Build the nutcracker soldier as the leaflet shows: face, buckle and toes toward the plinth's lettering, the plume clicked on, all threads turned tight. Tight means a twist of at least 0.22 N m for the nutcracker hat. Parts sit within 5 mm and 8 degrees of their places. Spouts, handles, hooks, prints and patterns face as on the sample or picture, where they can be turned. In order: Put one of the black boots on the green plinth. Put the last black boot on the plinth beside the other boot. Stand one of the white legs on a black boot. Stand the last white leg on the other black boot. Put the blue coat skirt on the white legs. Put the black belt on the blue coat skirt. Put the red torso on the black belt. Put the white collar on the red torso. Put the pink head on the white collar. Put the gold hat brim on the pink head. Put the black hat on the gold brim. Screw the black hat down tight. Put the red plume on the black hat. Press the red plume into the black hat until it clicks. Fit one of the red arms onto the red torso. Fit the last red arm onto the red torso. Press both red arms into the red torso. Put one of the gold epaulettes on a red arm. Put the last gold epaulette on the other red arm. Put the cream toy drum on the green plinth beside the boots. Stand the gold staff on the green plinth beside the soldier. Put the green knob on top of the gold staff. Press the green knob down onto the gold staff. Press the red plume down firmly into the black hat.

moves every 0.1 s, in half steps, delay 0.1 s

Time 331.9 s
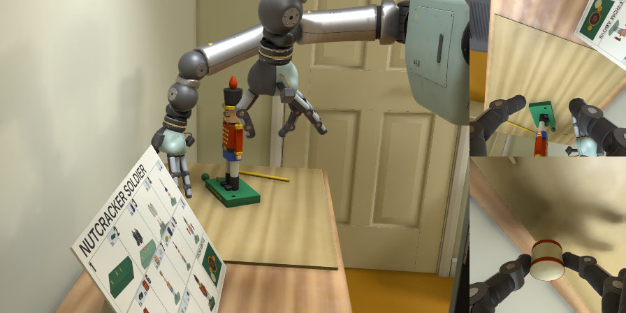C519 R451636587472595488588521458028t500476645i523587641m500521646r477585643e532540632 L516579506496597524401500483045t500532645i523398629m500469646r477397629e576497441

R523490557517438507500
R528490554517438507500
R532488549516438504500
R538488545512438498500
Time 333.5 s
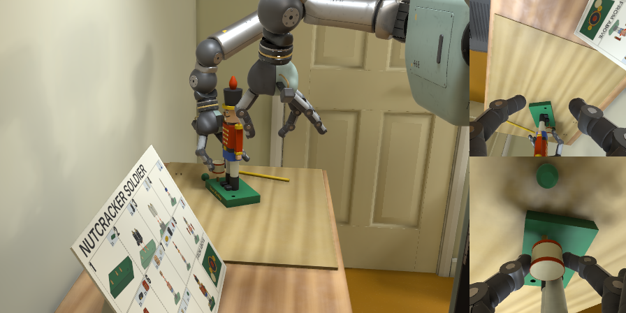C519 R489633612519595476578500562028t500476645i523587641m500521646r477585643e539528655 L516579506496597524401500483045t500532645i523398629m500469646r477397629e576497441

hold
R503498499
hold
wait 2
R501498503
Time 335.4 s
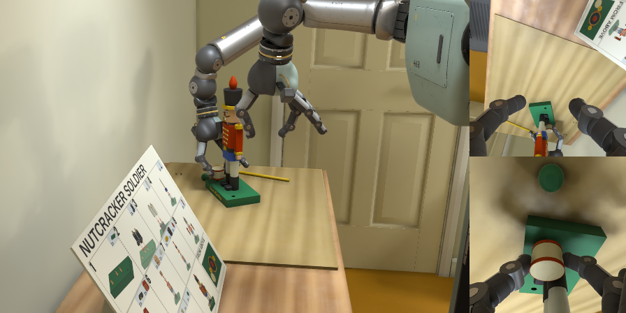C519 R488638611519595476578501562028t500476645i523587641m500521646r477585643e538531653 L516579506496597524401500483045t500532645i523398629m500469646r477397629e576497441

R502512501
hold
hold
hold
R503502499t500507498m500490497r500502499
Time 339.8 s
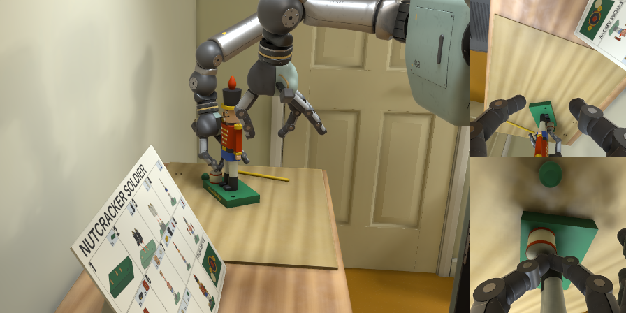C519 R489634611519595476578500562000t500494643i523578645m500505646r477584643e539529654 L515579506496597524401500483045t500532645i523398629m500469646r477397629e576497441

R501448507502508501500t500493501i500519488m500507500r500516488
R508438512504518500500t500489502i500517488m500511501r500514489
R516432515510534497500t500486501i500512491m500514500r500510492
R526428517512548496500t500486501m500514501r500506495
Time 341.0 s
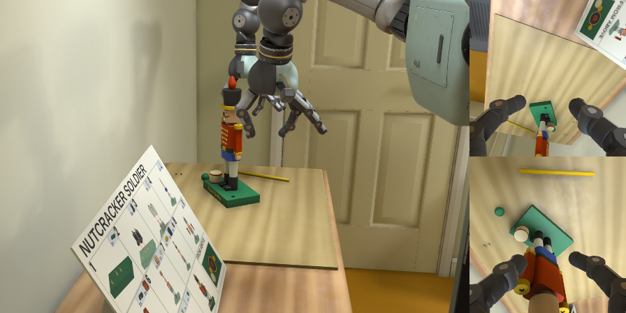C519 R507594619499599487594496465044t500468645i523603629m500530646r477602630e560509678 L516579506496597524401500483045t500532645i523398629m500469646r477397629e576497441

R545434479506564502500e525444493
R542434472505564504500e518444483
R536434463502566505500e514440476
R532438457500564506500e511440468
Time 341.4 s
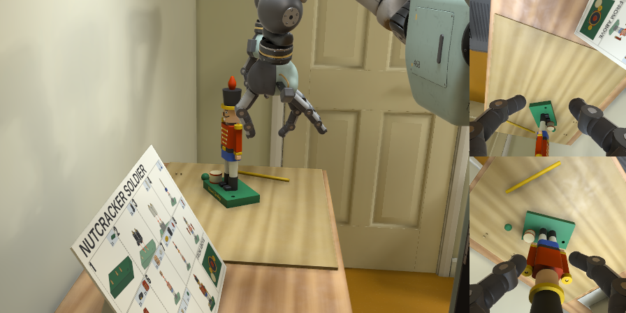C519 R517578613489599494561502421044t500468645i523603629m500530646r477602630e567495676 L516578506496597524401500483045t500532645i523398629m500469646r477397629e576497441

R529440454500562506500e512436460
R528440453497562507500e513438456
R527442455496562509500e510448459
R527446459496556509500e513448458
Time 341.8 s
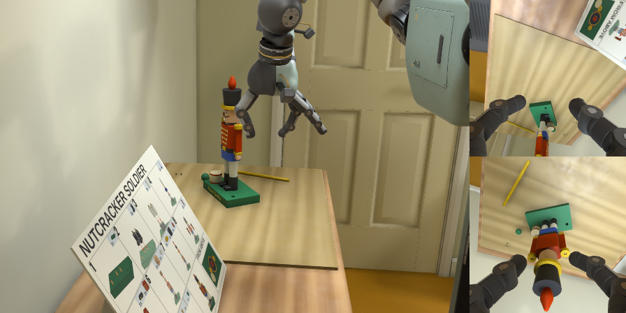C519 R522566604482598499525503403044t500468645i523603629m500530646r477602630e570484670 L516579506496597524401500483045t500532645i523398629m500469646r477397629e576497441

R523454464494548509500e519448458
R518464473495538507500e513464467
R511476483497526503500e505482478
R506486490497514501500
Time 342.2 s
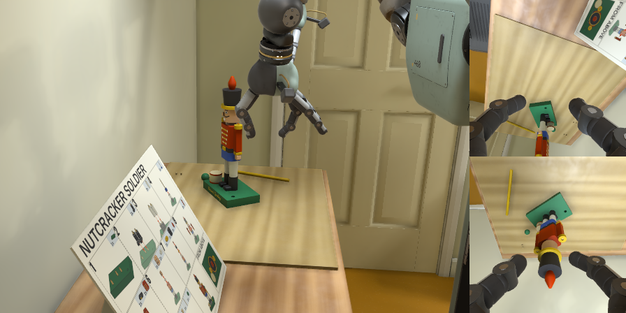C519 R526557596477597503490501401044t500468645i523603629m500530646r477602630e574473661 L516579506496597524401500483045t500532645i523398629m500469646r477397629e576497441

hold
hold
hold
hold
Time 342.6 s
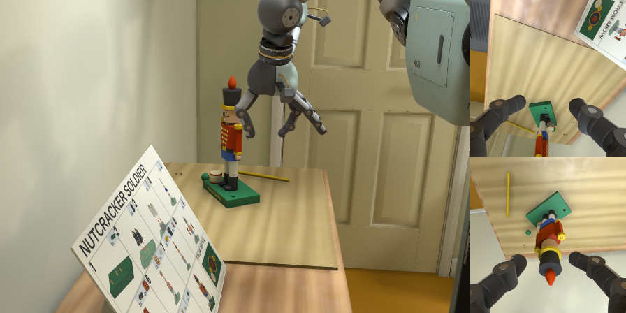C519 R526556596477597503488500401044t500468645i523603629m500530646r477602630e574473661 L515579506496597524401500483045t500532645i523398629m500469646r477397629e576497441

B500499500
B499493500
B497482499
B495469498
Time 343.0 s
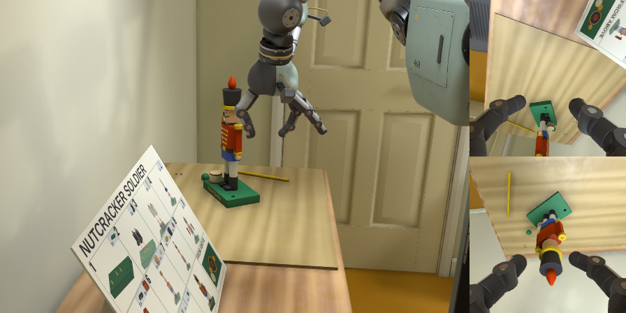C519 R526556597477597503488501401044t500468645i523603629m500530646r477602630e574473662 L516579507496597525401500483045t500532645i523398629m500469646r477397629e576497442

B493458497
B491450496
B489443495
B489437495
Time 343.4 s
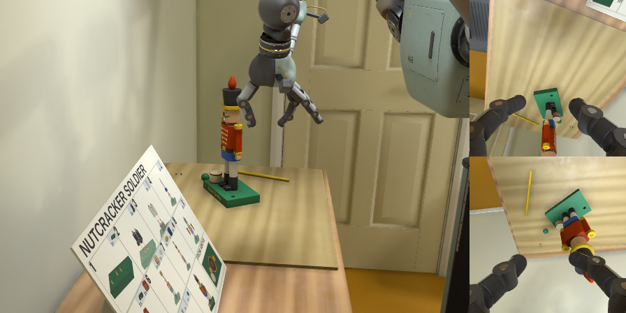C519 R528556619477597503486500401044t500468645i523603629m500530646r477602630e577473680 L517579529497597524401500485045t500532645i523398629m500469646r477397629e576497460

B489437496
B489439496
B490441496
B491446496
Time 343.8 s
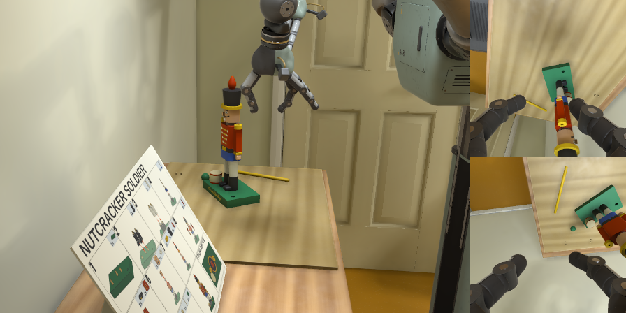C519 R532556648477597503485500401044t500468645i523603629m500530646r477602630e581473707 L519579558497597524401500486045t500532645i523398629m500469646r477397629e578497488

B492454496
B493462497
B495474498
B498487499
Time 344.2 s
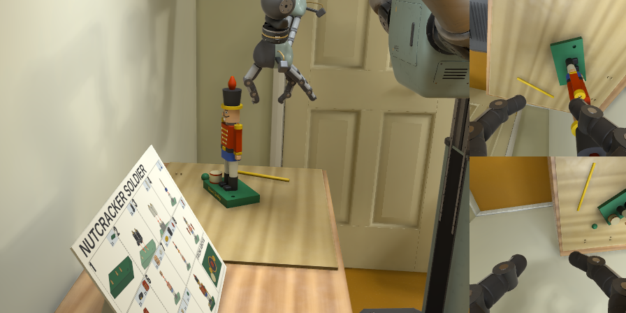C519 R534556669477597503484500401044t500468645i523603629m500530646r477602630e584473729 L521578579497597524401500487045t500532645i523398629m500469646r477397629e579497510

hold
hold
hold
hold
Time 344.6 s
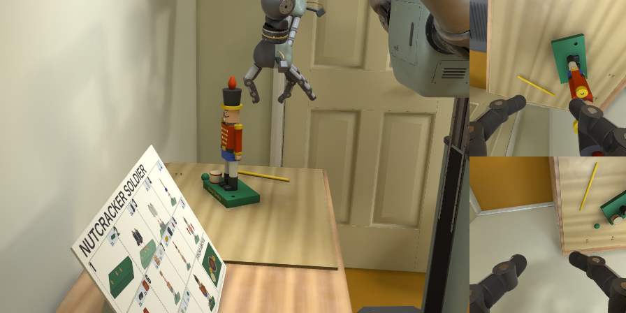C519 R534556669477597504484500401044t500468645i523603629m500530646r477602630e585473732 L521579579497597524401500487045t500532645i523398629m500469646r477397629e579497513

hold
hold
hold
hold
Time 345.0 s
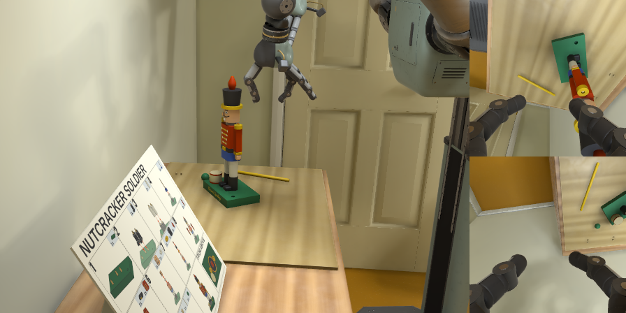C519 R535556670477597504484500401044t500468645i523603629m500530646r477602630e585473733 L521578580497597524401500487045t500532645i523398629m500469646r477397629e579497513

hold
hold
Lt500502501m500498501
Lt500513503m500488503
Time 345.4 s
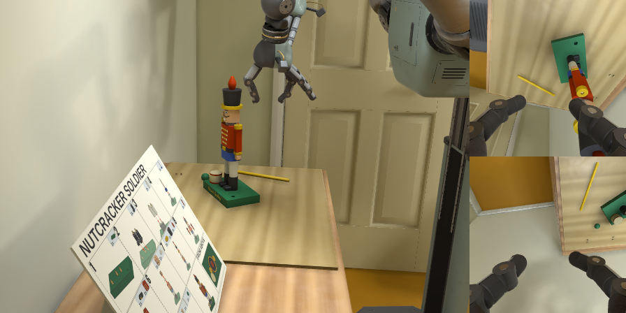C519 R535556670477597504484500401044t500468645i523603629m500530646r477602630e585473733 L521579580497597524401500487046t500532645i523398629m500469646r477397629e579497513

Lt500525504m500472503
Lt500535501m500463500
Lt500533498m500467497
hold
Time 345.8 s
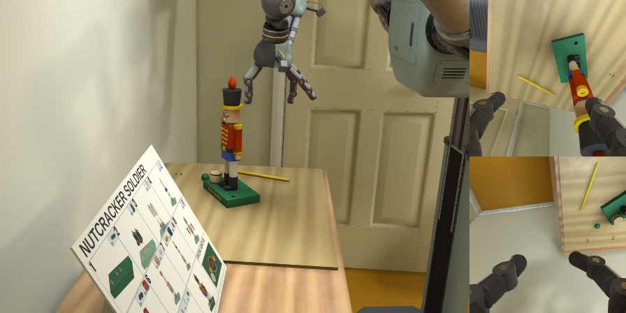C519 R535556670477597504484500401044t500468645i523603629m500530646r477602630e585473733 L521579580497597524401500487099t500556649i523398629m500440650r477397629e579497513

hold
Lt500507497
Lt500504498
L503500503
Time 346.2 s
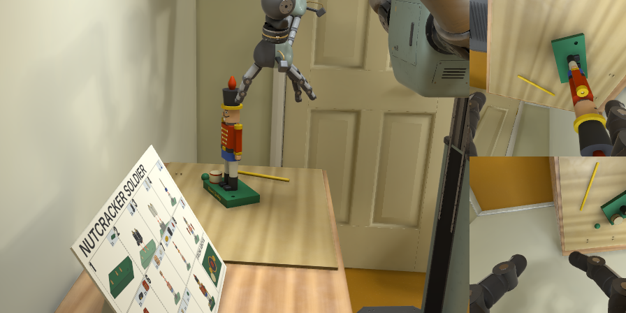C519 R535556670477597504484500401044t500468645i523603629m500530646r477602630e585473733 L521579580497597524401500487126t500573646i523398629m500426647r477397629e579497513

L506504507500498500500
L510514513498494499500t500497500m500504500
L516524519497488497500t500493500m500507500
L521534528498484495500t500490500m500510500
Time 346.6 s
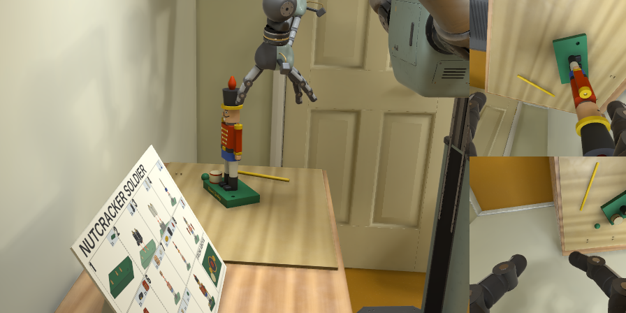C519 R535556670477597504484500401044t500468645i523603629m500530646r477602630e585473733 L522581582497597523401501484126t500573645i523398629m500428647r477397629e578498514

L524542536496480494500t500489500m500511500
L525546540495478496500t500491500m500511500
L527546541495480496500t500492500m500511500
L527546539495480496500t500494500m500511500
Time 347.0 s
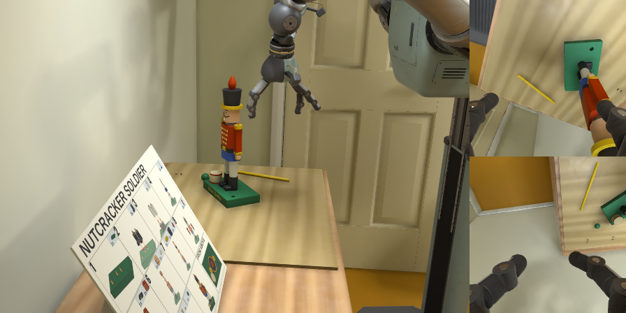C519 R535556670477597504484500401044t500468645i523603629m500530646r477602630e585473733 L527592590498598519406504467100t500561645i523398629m500443647r477397629e572502518

L527548539495478496500t500494500m500512500e468514532
L525550540497478497500t500494500m500512498e467516534
L524550542497478497500t500493499m500512493
L522550541495478496500t500492499m500511489
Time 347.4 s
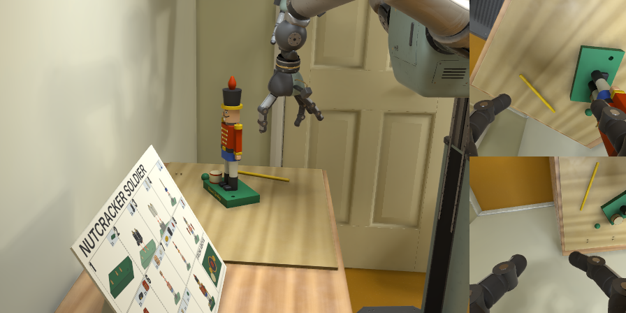C519 R535556670477597504484500401044t500468645i523603629m500530646r477602630e585473733 L532601598498599516412505454083t500555646i523398629m500455646r477397629e566504523

L516552541495478496500t500491499m500511486
L509552542495478496500t500491497m500510490
L502550542495478496500t500491493m500510494
L494550541496478499500t500491491m500510498
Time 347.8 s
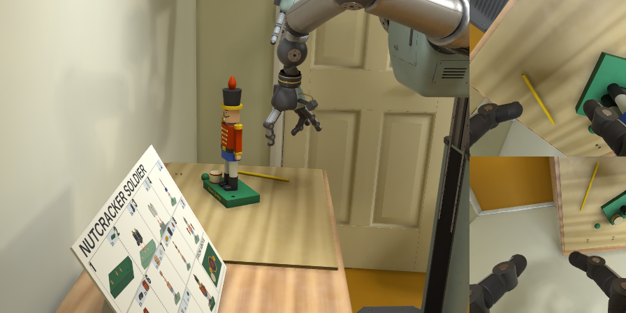C519 R535556670477597504484500401044t500468645i523603629m500530646r477602630e585473733 L534613607499599512421506439059t500546644i523398629m500469632r477397629e558510533

L490552541496478499500t500490487m500510499e469530561
L484550539496478499500t500490489m500505500
L479550541496478499500t500490493m500505500
L477548540494478498500t500492497
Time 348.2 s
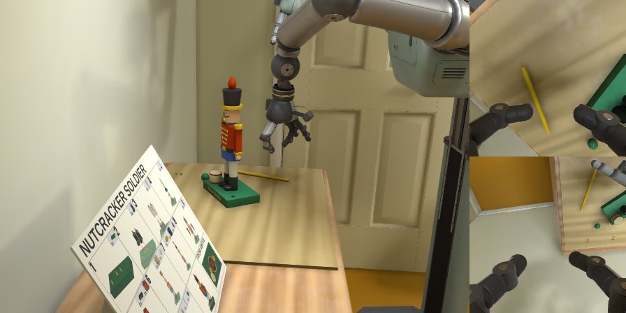C519 R535556670477597504484500401044t500468645i523603629m500530646r477602630e585473733 L531624616499600508432505427037t500533631i523398629m500479631r477397629e551517546

L476548538494476498500t500493500
L477546536496478500500t500494500
L477546536496480500500t500494500
L478542534496480500500
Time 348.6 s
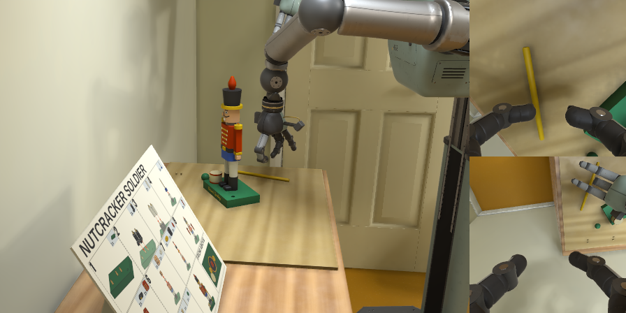C519 R535556670477597504484500401044t500468645i523603629m500530646r477602630e585473733 L526635625500600503446503416027t500525629i523398629m500481631r477397629e547526559

L480540533497480501500t500496500
L482534527497484501500t500500499m500503499
L485526520498488499500t500498498i500502502m500507497r500504503
L492518514500492500500t500498500i500499500m500499500r500500501
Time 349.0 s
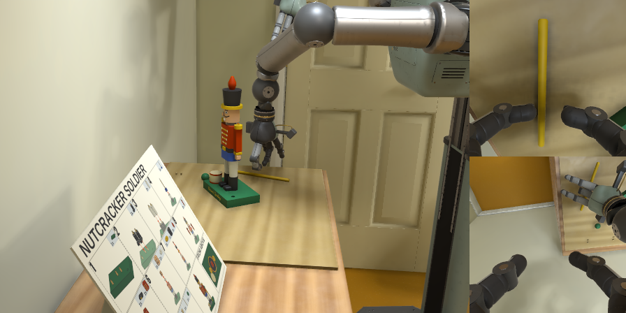C519 R535556670477597504484500401044t500468645i523603629m500530646r477602630e585473733 L521644631500600500457500410022t500522629i523398629m500482630r477397629e545533571

L496508505499494502500m500498501
L499504502
hold
hold
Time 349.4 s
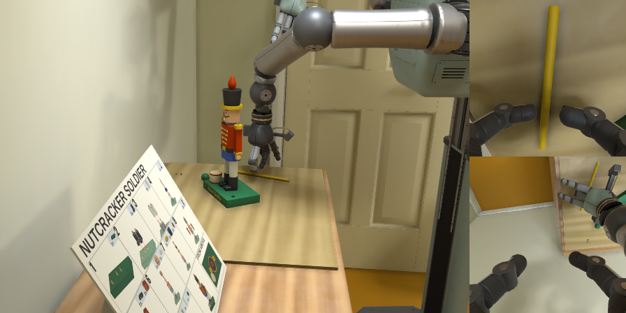C519 R535556670477597504484500401044t500468645i523603629m500530646r477602630e585473733 L520646633500600500461500408021t500520629i523397629m500482631r477398629e545536574

hold
hold
hold
L502498494
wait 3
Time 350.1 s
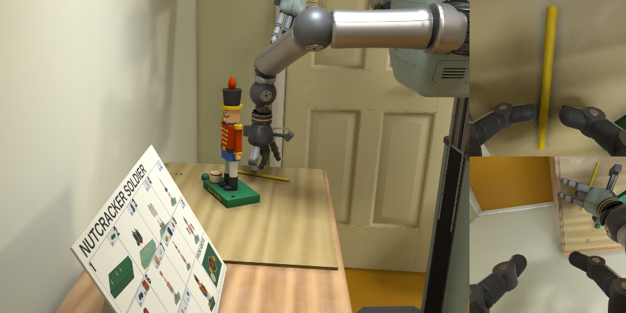C519 R535556670477597504484500401044t500468645i523603629m500530646r477602630e585473733 L520646633500600500461500408021t500520629i523397629m500482631r477398629e545536574

L497506503
L491516507t500499500m500501500
L493524506501500498500i500501501m500503499
L497524503i500501500m500502500
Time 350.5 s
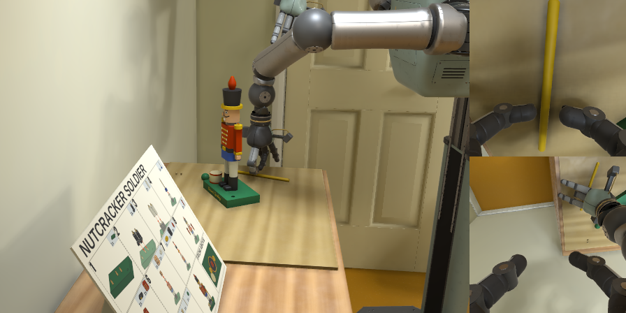C519 R535556670477597504484500401044t500468645i523603629m500530646r477602630e585473733 L519648633500600500461500408021t500520629i523397629m500482631r477398629e545538576

L500518500t500496500m500504500
L501508498t500495500m500505500
Li500499499
Lt500496500m500505500
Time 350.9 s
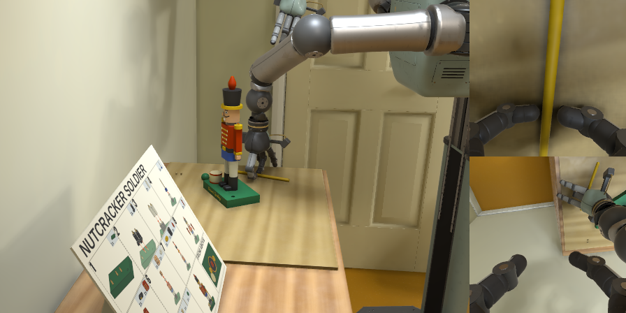C519 R535556670477597504484500401044t500468645i523603629m500530646r477602630e585473733 L518652634501600500461500408015t500518629i523399630m500485630r477398629e546540577

Lt500497500m500505500
Lt500497500
Lt500497500m500505500
Lt500500499i500500501m500502499
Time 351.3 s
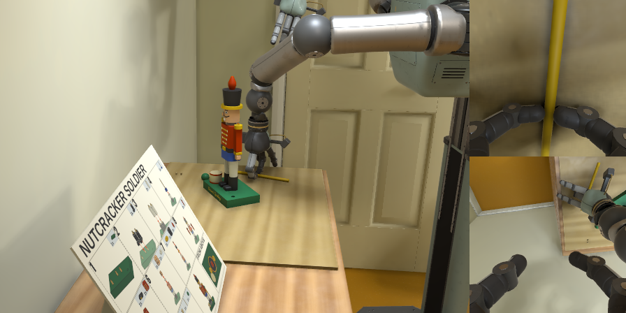C519 R535556670477597504484500401044t500468645i523603629m500530646r477602630e585473733 L518652634500600500461500408007t500515629i523398629m500490630r477398629e546540577

Lt500498498i500502502m500504497r500504503
Lt500496497i500506505m500507495r500506505
L503500497t500495497i500506505m500509495r500506505
L503490497t500490494i500506505m500516490r500506505
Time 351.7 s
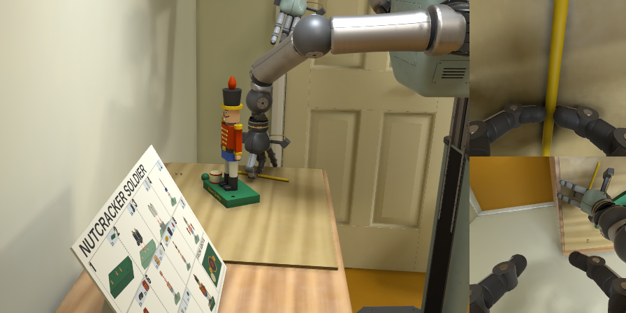C519 R535556670477597504484500401044t500468645i523603629m500530646r477602630e585473733 L518652634500600500461500408005t500514628i523399630m500491629r477400631e546541577

L503478497502498501500t500485490i500506505m500523483r500506505e498484495
L501456496504494500500i500506505r500507505e499470482
L501436496509490499500t500484490i500507505m500523483r500507504e497466464
L504418495516482498500t500484491i500507504r500507504e499462439
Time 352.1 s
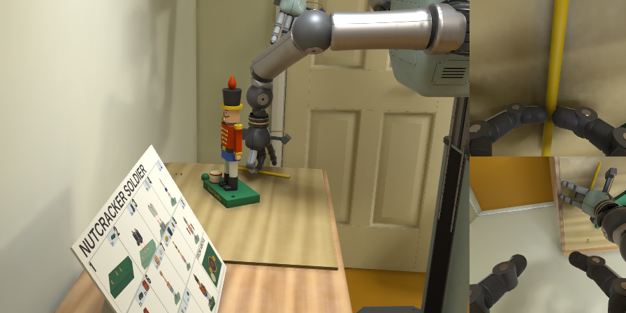C519 R535556670477597504484500401044t500468645i523603629m500530646r477602630e585473733 L518647634501600502463502407002t500513627i523405635m500493629r477407637e545537575

L506404490521476496500i500507504m500524482r500507504e504456422
L511404483522472494500i500507504r500507504
L517406474523470492500i500507504r500507504
L525414465525472491500i500507504m500525481r500506503
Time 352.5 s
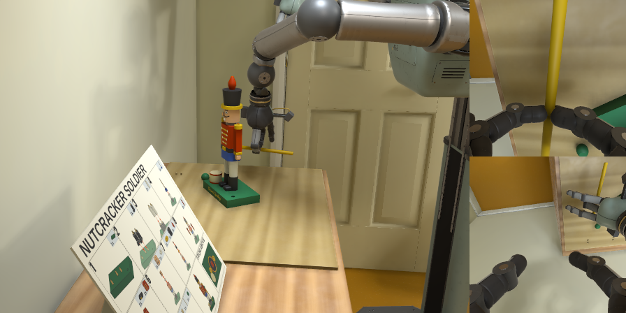C519 R535557670477597504484500401044t500468645i523603629m500530646r477602630e585473733 L519628632501599516479515403002t500512628i523413640m500492630r477415642e546528559

L532420453526472489500i500507503r500505502
L537430441525472486500
L541434435525472486500
L545442432523474486500e566500384
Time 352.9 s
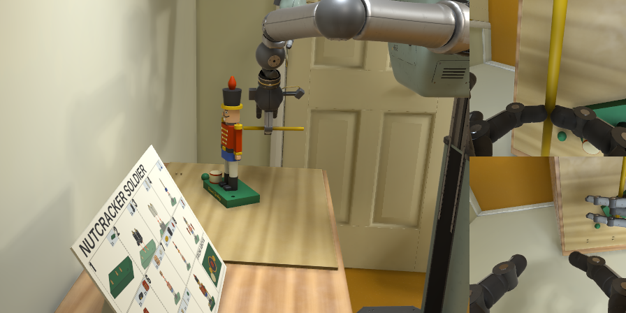C519 R535556670477597504484500401044t500468645i523603629m500530646r477602630e585473733 L525610623503594534502534406002t500512628i523421644m500492630r477422645e554526534

L545442430524474484500
L541440430525474482500
L533440429525474482500
L514436432523476479500
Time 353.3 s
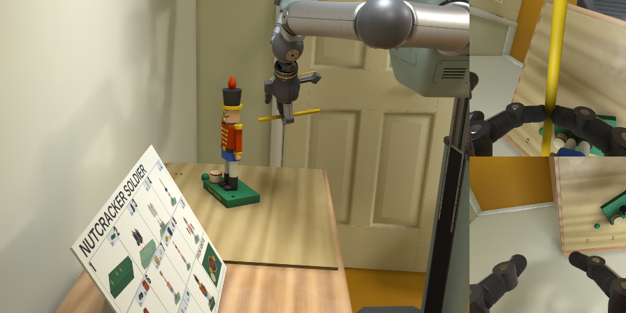C519 R535556670477597504484500401044t500468645i523603629m500530646r477602630e585473733 L534598609504586551525548416002t500512628i523422645m500492630r477423645e571527510

L494436439523478479500
L468436451524478477500
L448436458525478476500
L434438467523478475500
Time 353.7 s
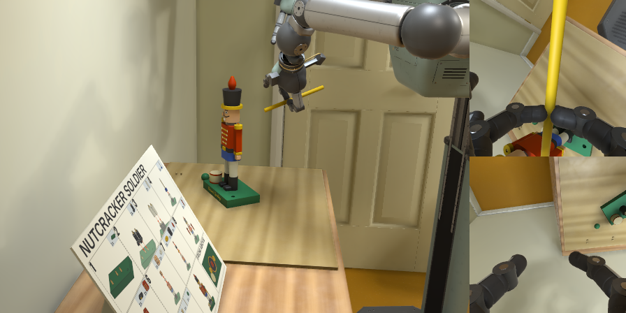C519 R535556669477597504484500401044t500468645i523603629m500530646r477602630e585473733 L533584596505575566547557432002t500512628i523422645m500492630r477423645e586529497

L427442473522480477500e483494510
L424446476523482475500e471492518
L425456478521482474500e464496526
L427480479522482472500
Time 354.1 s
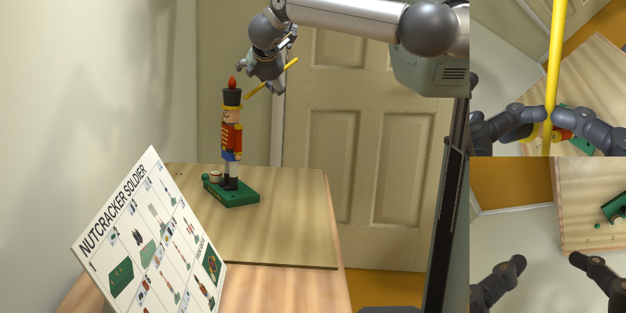C519 R535556670477597504484500401044t500468645i523603629m500530646r477602630e585473733 L517571589507560580567556452002t500512628i523422645m500492630r477423645e583528499

L433506479525482471500
L450542484525484471500
L468570489523486470500
L485588494523488470500
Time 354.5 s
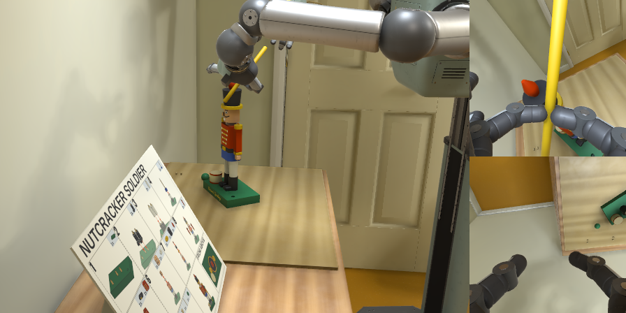C519 R535556670477597504484500401044t500468645i523603629m500530646r477602630e585473733 L502574584508542591585545472002t500512628i523422645m500492630r477423645e575536505

L496598499523490470500
L502600501523490470500
L502596501522492472500m500525479
L504598501521494470500
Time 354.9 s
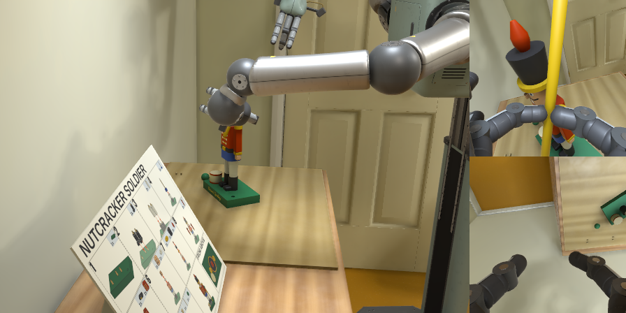C519 R535556670477597504484500401044t500468645i523603629m500530646r477602630e585473733 L500592584508526596594530484002t500512628i523422645m500492630r477423645e573549508

L503600503521494470500
L503594503520496471500e473562560
L504588501517498474500
L502570501512498481500
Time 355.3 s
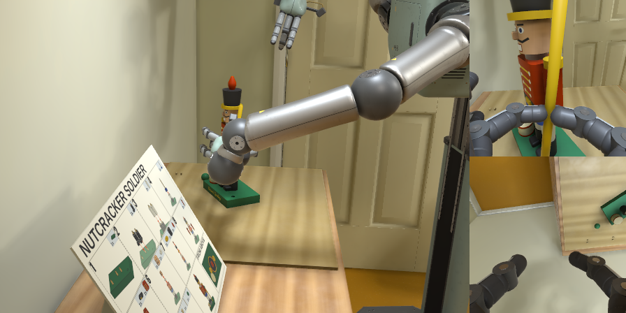C519 R535556670477597504484500401044t500468645i523603629m500530646r477602630e585473733 L500615584508506599599508491002t500512628i523422645m500492630r477423645e567566522

L503554503510498487500
L504534501
L504516501501500498500
hold
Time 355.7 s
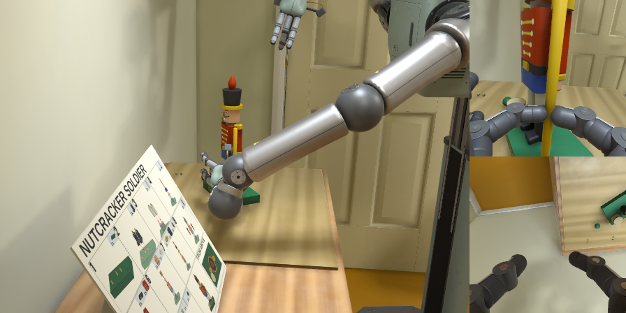C519 R535556670477597504484500401044t500468645i523603629m500530646r477602630e585473733 L500626584508499600600500492002t500512628i523422645m500492630r477423645e564572530

hold
L502498501
hold
hold
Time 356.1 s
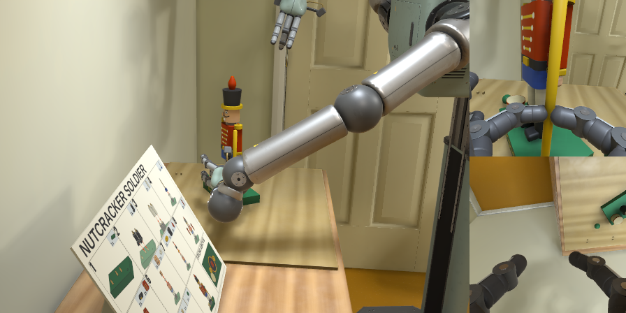C519 R535556670477597504484500401044t500468645i523603629m500530646r477602630e585473733 L500627584508500600600499492002t500512628i523422645m500492630r477423645e564572531

hold
hold
L504496501
L505496504
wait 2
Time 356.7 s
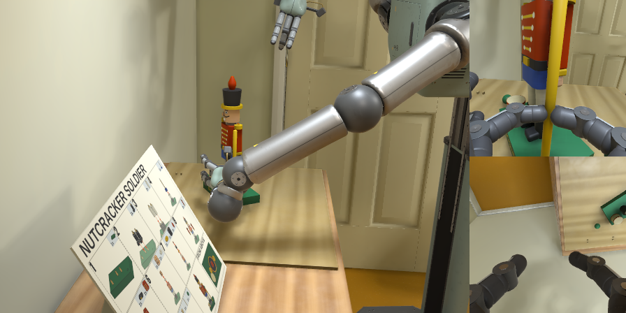C519 R535556670477597504484500401044t500468645i523603629m500530646r477602630e585473733 L500627584508500600600499492002t500512628i523422645m500492630r477423645e564572531

hold
L502500501
L501504503498500499500
L501506503
L501506503
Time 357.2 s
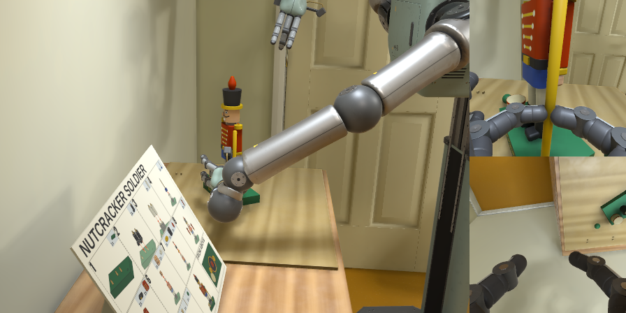C519 R535556670477597504484500401044t500468645i523603629m500530646r477602630e585473733 L500627584508500600600499492002t500512628i523422645m500492630r477423645e564572531

L504510501
L504512501
L504514501
L506514502
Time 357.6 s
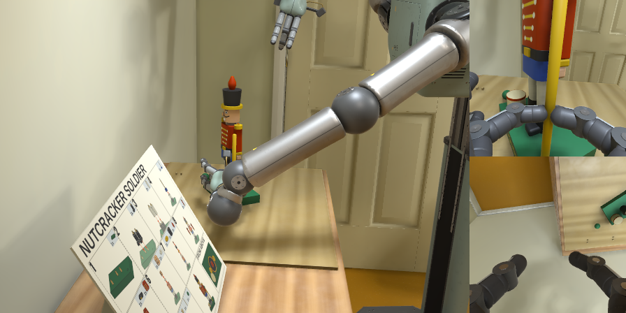C519 R535556670477597504484500401044t500468645i523603629m500530646r477602630e585473733 L500630584508500600600499492002t500512628i523422645m500492630r477423645e563574534

L506518502
L504518500498500499500
L504516501
L504512501
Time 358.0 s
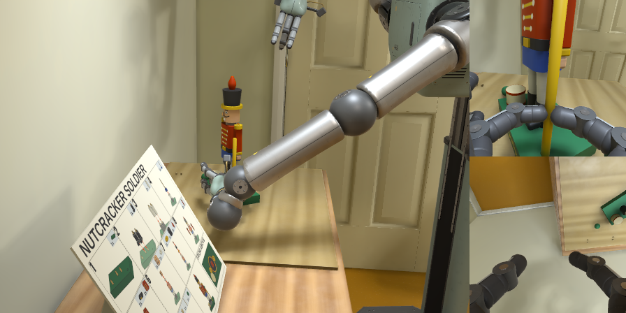C519 R535556670477597504484500401044t500468645i523603629m500530646r477602630e585473733 L500633584508500600600499492002t500512628i523422645m500492630r477423645e563576538

L504508500
hold
hold
hold
